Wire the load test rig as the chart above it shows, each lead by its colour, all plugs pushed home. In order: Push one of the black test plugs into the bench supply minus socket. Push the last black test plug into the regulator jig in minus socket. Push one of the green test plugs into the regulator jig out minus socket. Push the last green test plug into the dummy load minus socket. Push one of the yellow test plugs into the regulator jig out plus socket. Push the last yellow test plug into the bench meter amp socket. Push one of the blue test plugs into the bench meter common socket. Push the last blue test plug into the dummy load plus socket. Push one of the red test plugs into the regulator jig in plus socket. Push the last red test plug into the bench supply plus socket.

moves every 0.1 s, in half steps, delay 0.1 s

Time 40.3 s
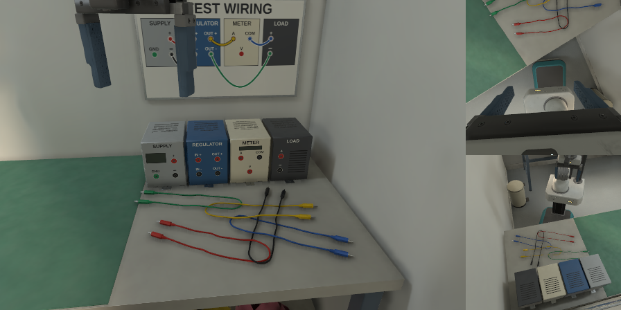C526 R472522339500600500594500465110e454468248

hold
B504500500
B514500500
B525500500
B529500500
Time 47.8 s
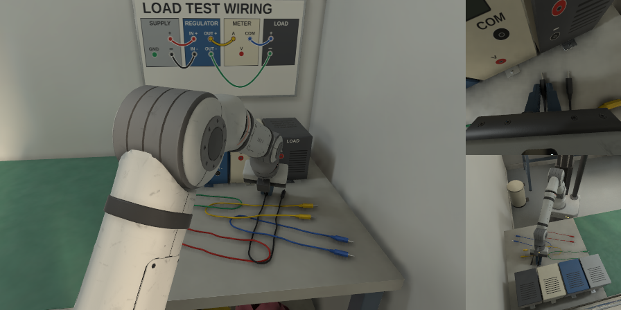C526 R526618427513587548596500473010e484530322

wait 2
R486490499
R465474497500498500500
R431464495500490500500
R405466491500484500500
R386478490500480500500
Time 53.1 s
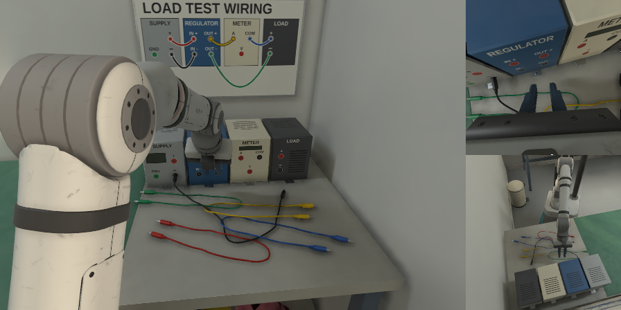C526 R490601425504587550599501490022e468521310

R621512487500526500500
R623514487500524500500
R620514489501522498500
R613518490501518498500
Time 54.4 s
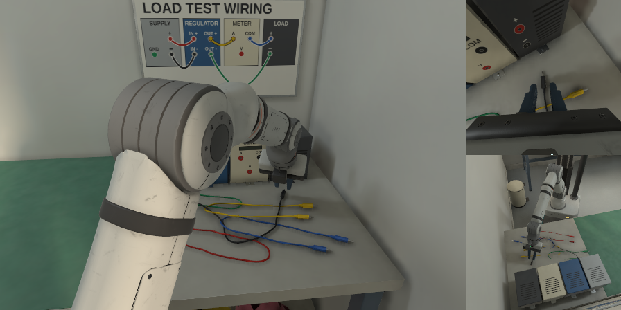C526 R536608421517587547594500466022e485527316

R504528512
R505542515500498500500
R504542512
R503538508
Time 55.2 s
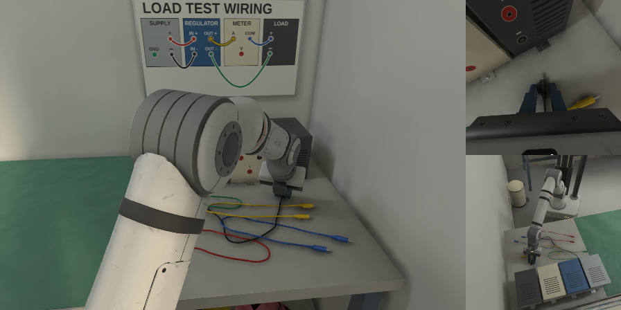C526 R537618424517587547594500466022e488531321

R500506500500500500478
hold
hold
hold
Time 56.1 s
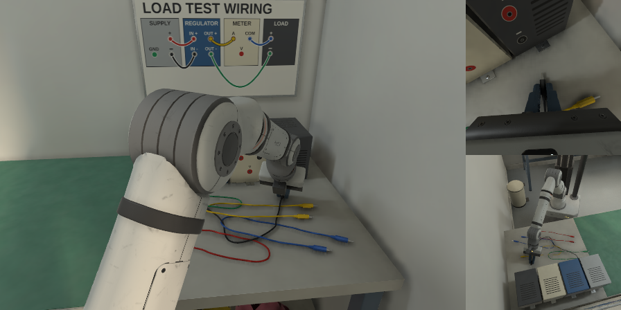C526 R537618424517586547594500466010e488531321

R470476501500496500500
R440464500500490500500
R415466497500482500500
R394476497500476500500
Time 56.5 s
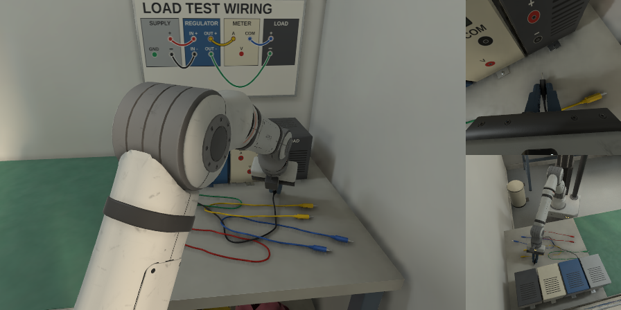C526 R529614424515586548596500471010e485529319

R387482497500472500500
R385490498499470502500
R387492499497470501500
R386494501499470502500
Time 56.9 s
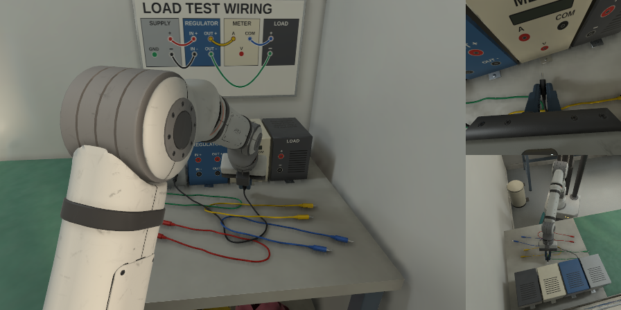C526 R507611424505586550599500490010e476524314

R386496501500472500500
R395498505500478500500
R407498507500484500500
R431500512
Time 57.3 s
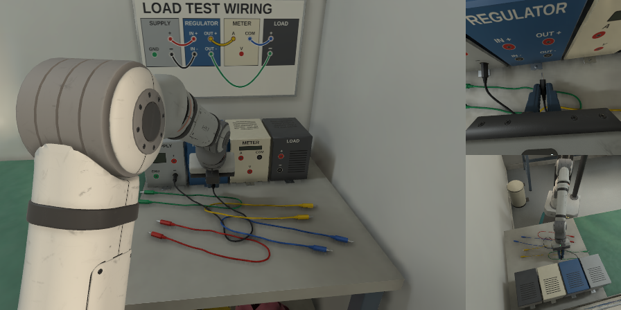C526 R485610424497587550600499507010e470522312

R452498514
R475498510
hold
R500500500
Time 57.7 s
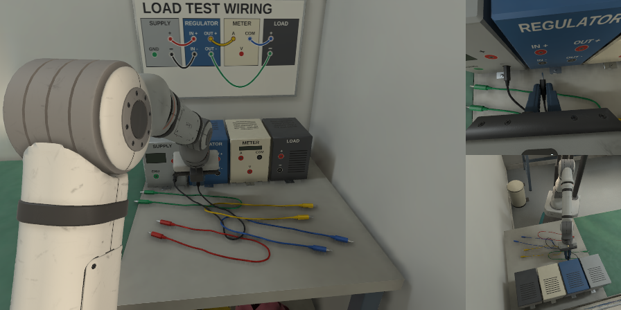C526 R476610427496587550600500509010e466522313

hold
hold
R502500507
R504500517
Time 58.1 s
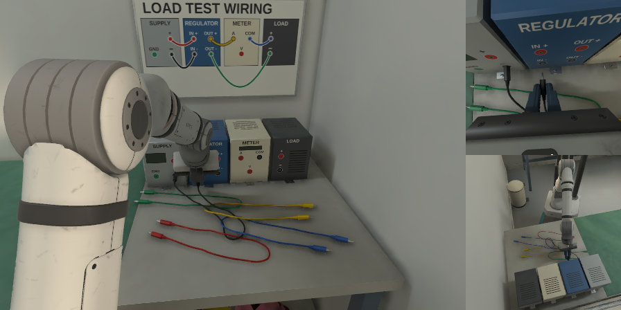C526 R477610427496587550600500509010e466522314

R502500522
R500498522
R498498523
R497500525
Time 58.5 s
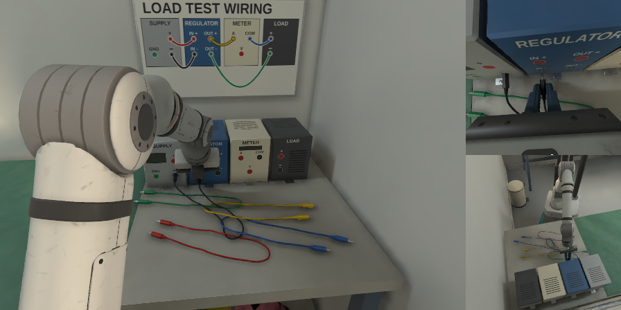C526 R477610431496587550600500509010e467524316

R496500526
R497500529
R497502529
R497502531
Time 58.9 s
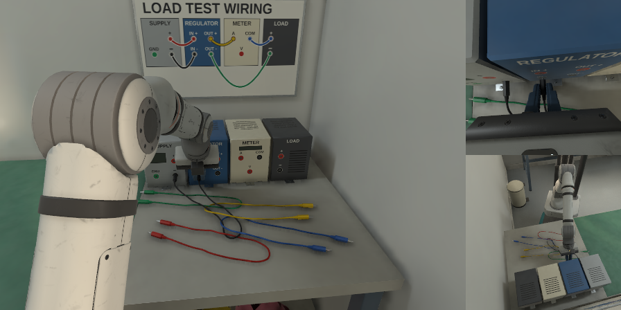C526 R476610434496587548600500509010e467526320

R499500525
hold
hold
R500500511
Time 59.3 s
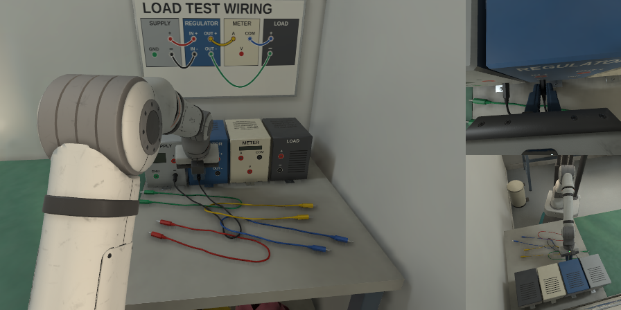C526 R476610435496588547600500509010e467527322

R501500498
R501500496506500500500
hold
hold
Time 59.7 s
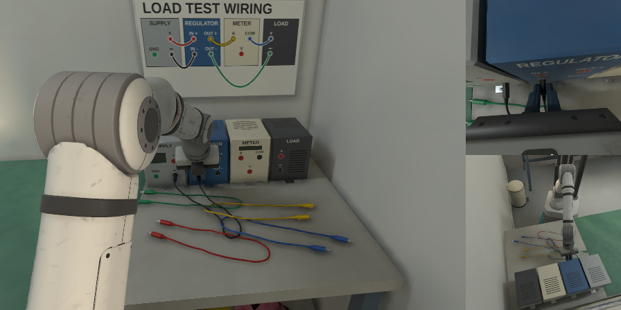C526 R476610435495587550600500510010e467526320

R501498496500500500512
hold
hold
hold
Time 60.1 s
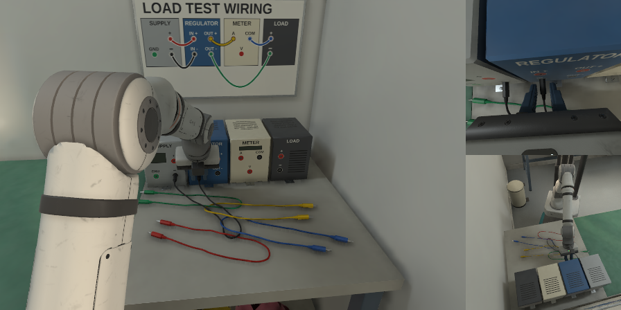C526 R477610434495587550600500510022e467526320

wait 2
R498484489500496500500
R492466476500488500500
R478456462500468500500
R463462458500446500500
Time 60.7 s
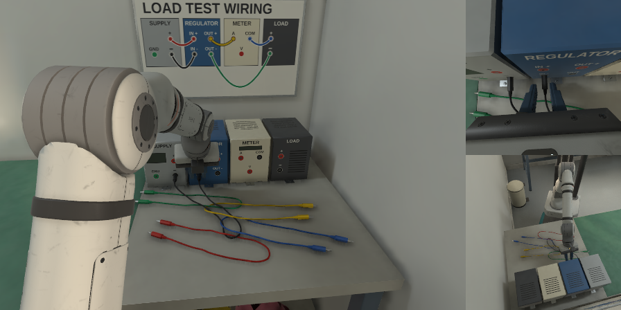C526 R475606431492587550599500515022e467524317

R449476459500430500500
R440488462500424500500
R435500468500422500500
R434508472500422500500
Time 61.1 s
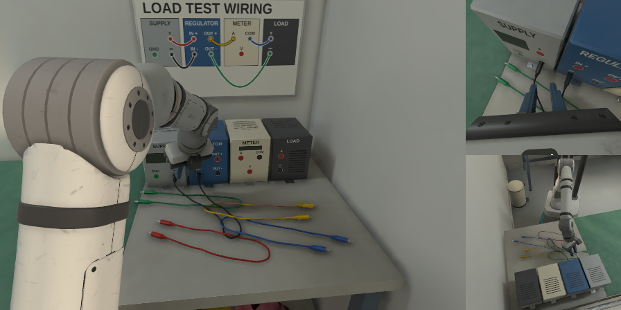C526 R465601423471587541581500559022e467522312

R434514472498420499500
R435516475497422501500
R438518476499430502500
R443520480499440502500
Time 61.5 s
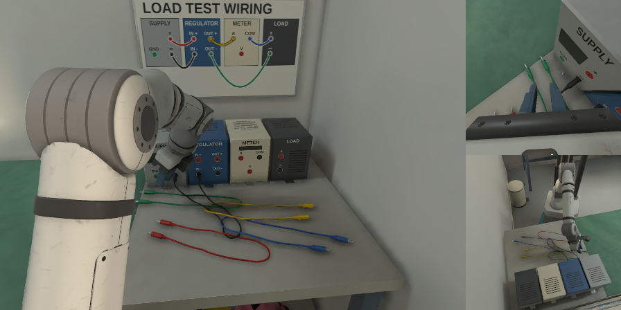C526 R452604418454587519539500592022e467525318

R453522482500452500500
R466522489500464500500
R481514493500480500500
hold
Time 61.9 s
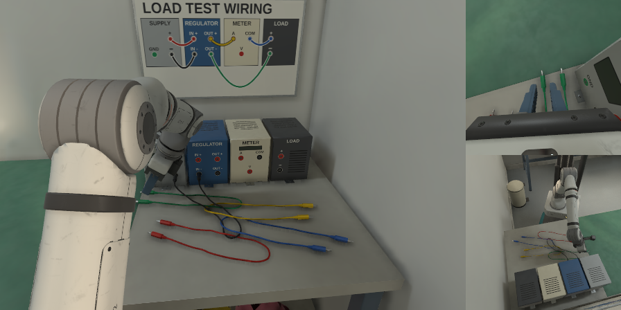C526 R443608415450587504509500600022e464529324

hold
hold
R495514502
R490528505
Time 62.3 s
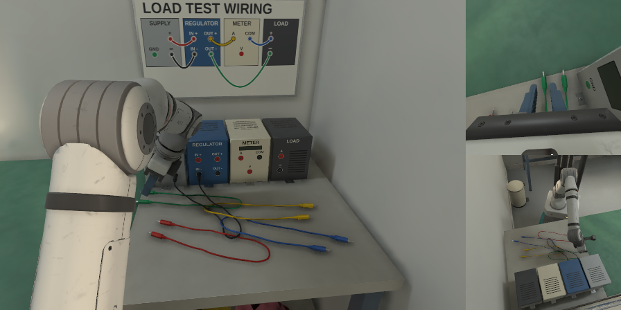C526 R443609415450587504508500600022e464529325

R486542503500502500500
R489542500
R492536499
R496526500
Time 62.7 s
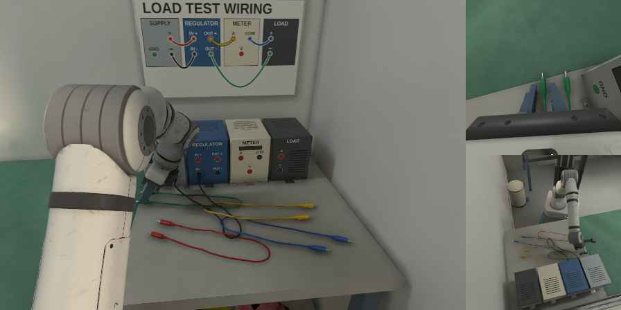C526 R440616415450587504508500600022e463531327

R497514501
hold
hold
R500506500500500500478
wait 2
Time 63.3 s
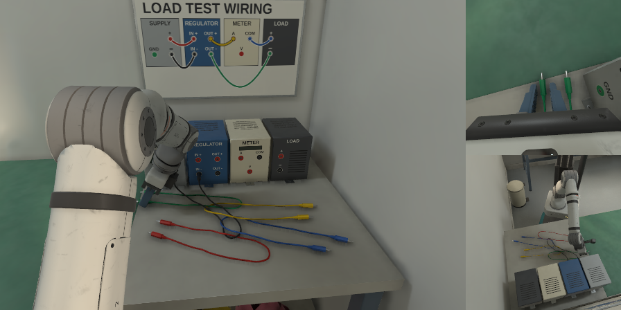C526 R440618416450587505509500600022e463531328

hold
hold
hold
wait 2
R504486501498504499500
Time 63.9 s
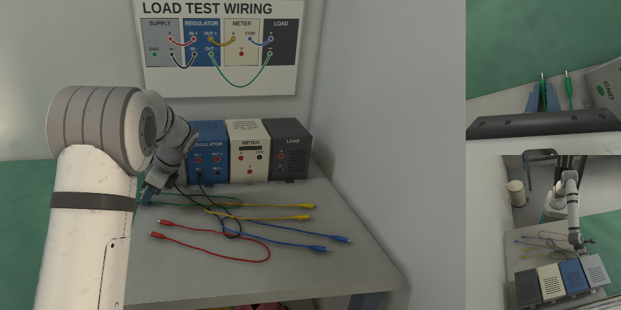C526 R440618415450586505509500600010e463531328

R512462502498512499500
R536438507500532500500
R565432510502552501500
R589446515500570500500
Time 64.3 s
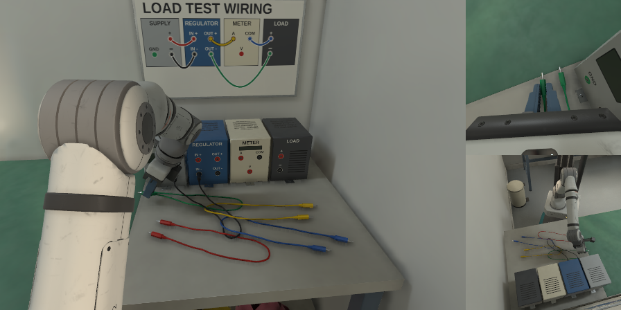C526 R445610416451587511523500597010e464529325

R600462519501578498500
R602482520501580498500
R602492520501580498500
R602500520500580500500
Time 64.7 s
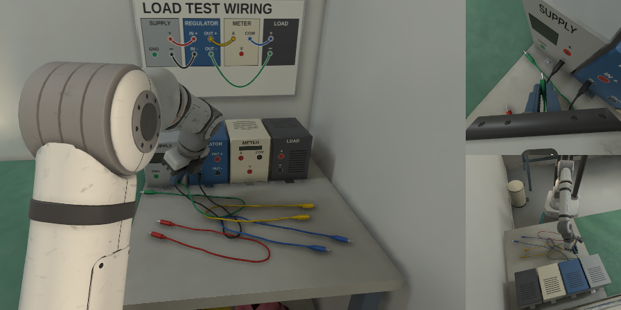C526 R464604420464587535569500572010e468523315

R603506523500578500500
R596514524500570500500
R582520525501560498500
R559526525501546498500
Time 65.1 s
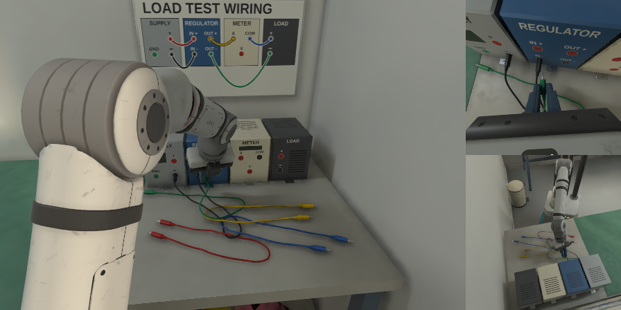C526 R484605424485587548596501529010e471522312

R537526521501532498500
R518518514500516500500
R505506504500506500500
hold
